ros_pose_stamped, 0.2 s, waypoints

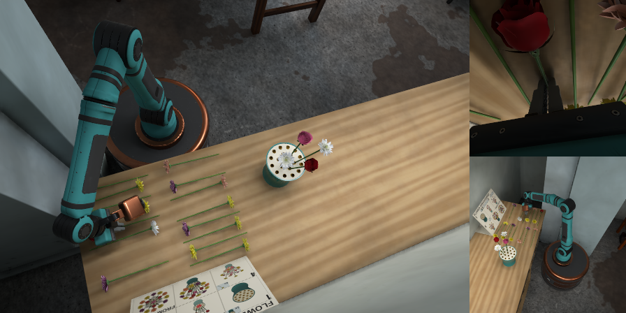R 544 -347 818, 7 38 -92, -98 19 0, 4. Base. Camera 832 -184 1968, -26 28 -92, 51 85 11
pose: {position: {x: 0.5435, y: -0.3465, z: 0.8177}, orientation: {x: -0.626, y: 0.755, z: 0.125, w: 0.150}}
gripper: {position: 0.0044}
base: {forward: 0.0000, left: 0.0000, turn_left: 0.000}

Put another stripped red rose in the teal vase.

pose: {position: {x: 0.5444, y: -0.3455, z: 0.8432}, orientation: {x: -0.626, y: 0.755, z: 0.125, w: 0.150}}
gripper: {position: 0.0069}
base: {forward: 0.0000, left: -0.0001, turn_left: 0.000}
